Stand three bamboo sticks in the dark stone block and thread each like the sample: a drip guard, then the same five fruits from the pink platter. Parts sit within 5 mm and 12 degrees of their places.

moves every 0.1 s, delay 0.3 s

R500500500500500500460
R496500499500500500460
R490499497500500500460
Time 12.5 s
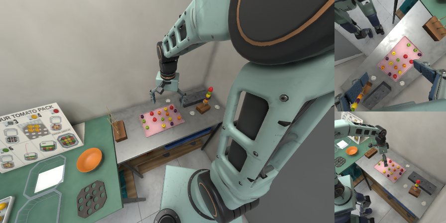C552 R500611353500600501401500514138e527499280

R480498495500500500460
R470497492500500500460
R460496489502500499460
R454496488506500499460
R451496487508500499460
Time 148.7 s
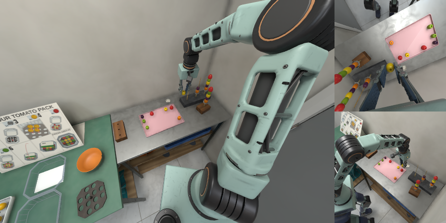C552 R528616387498600509402500479027e551511304

R536476537
R536479537
R534483535
R531487534
R523492525
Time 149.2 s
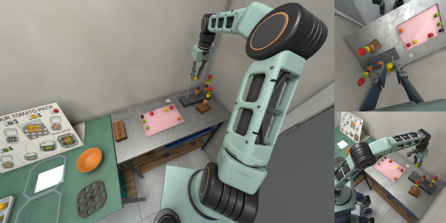C552 R547602407497600508402499479027e557519313

R515497516
R507499508
hold
hold
hold
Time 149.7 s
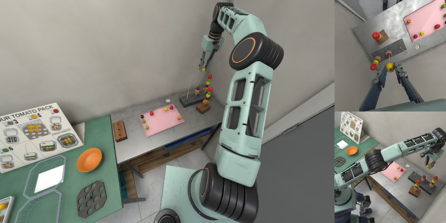C552 R560597420498600509402500479027e558534326

hold
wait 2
R500507500
R500514500
R500523500
R500527501
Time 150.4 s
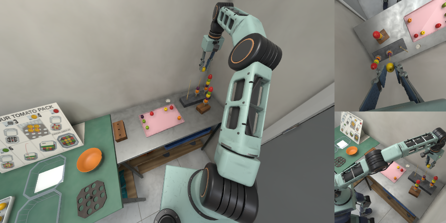C552 R560597420498600509402500479027e558535326

R500525501
R500520500e507502499
R500523500
R500530500
R500538500
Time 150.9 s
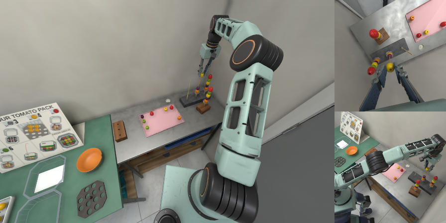C552 R560609420498600509402500479027e560536326

R500541500
R500531500
R500519500501500500512
R500508500
hold
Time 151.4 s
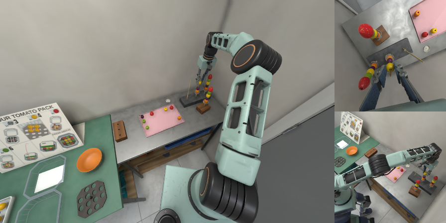C552 R560626420498600509402500480027e563540328

hold
hold
hold
R500493500
R500484499
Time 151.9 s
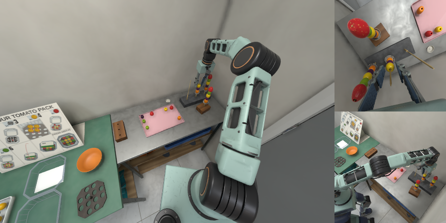C552 R560631420498600510402500480039e563541328

R500470497
R500461492499501500497
R501459479499503500500
R501465465500506500500
R501474454500509500500e503456458
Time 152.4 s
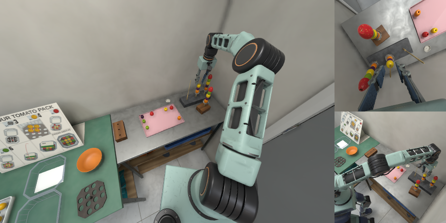C552 R560622419498600510402500480039e563538327

R497486449499510500500e500460457
R486498451499510500500e492466461
R474505455499509500500
R464510460499510500500
R459512467499511501500
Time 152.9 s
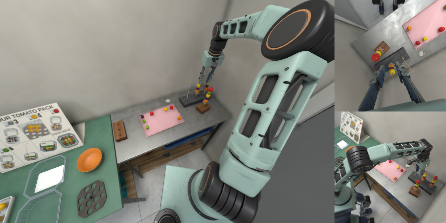C552 R559608398500599510400501493036e562518309

R456514472499513501500
R455515474499514500500
R454516476499513500500
R453517478499512501500
R453517480500511501500
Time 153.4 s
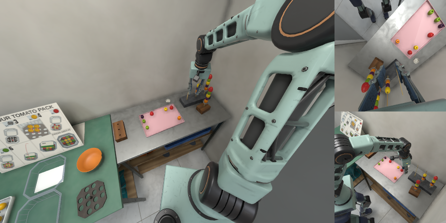C552 R539614380502599510401500515036e552506295

R452518480500511500500
R452517480500512500500
R451518481500513501500
R452519482500514501500
R454520482499515501500e479508513
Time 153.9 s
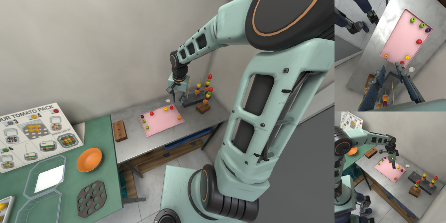C552 R513624368504600509407500537036e540504295

R456519483500516501500e478509512
R459519484500516501500
R463519486500512500500
R466520487500507500500
R464525486500505501500
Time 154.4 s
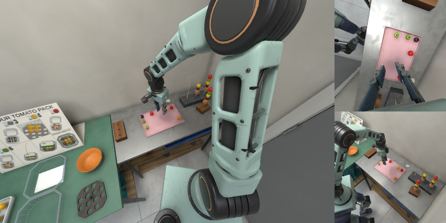C552 R487634358505600508421500561036e528508300

R464530486500505501500
R468536487500505501500
R477537491501505500500
R488530495501504500500
R495519498500502501500
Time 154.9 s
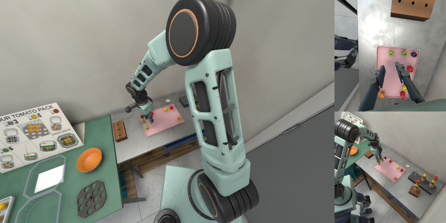C552 R468648351506600506430500571036e513515307

R500509500500501501500
hold
hold
hold
hold
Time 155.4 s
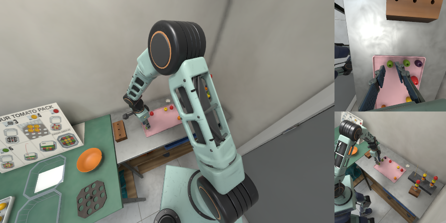C552 R463660349506600506434500575036e504523311

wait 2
R500507500
R500514500
R500517501
R501515501e497509508
R501509500
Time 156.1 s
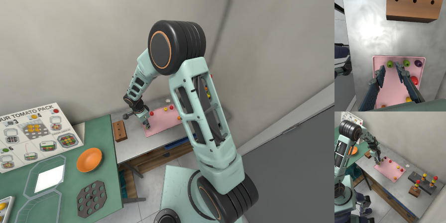C552 R463660349506600506433499575036e504523311

hold
hold
R500500500500500500483
R500500500
hold
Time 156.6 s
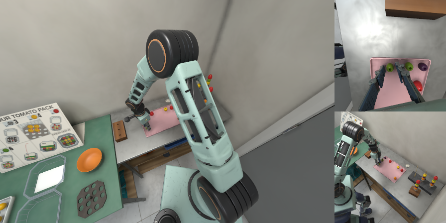C552 R463667349506600506433500575036e502527314

hold
hold
hold
hold
hold
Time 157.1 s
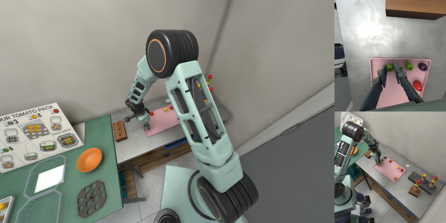C552 R463667349506600506433500575023e502527314

R500493500
R500485500
R501473501
R505464503
R514460510
R525461519
R532464525499497500500
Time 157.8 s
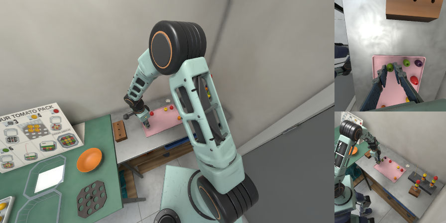C552 R464658350506600507433499575023e505523312

R536468527500494500500
R537471528500491500500
R538472529500489500500
R538474528500489499500
R539475529500489499500e526497499
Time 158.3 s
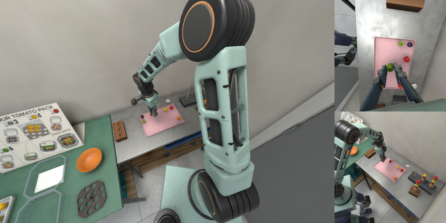C552 R479638361505600507429499570023e519513306

R540475530500490500500
R541476531500490500500
R539477530500490499500
R539477530500489499500
R540477530500488500500
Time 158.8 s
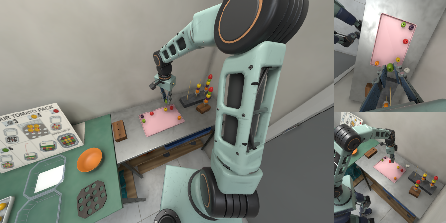C552 R501624377504600508416499554023e533510305

R541477530500486500500
R541478531501485499500
R541479531501486499500
R540480530500491500500
R541480531500495500500
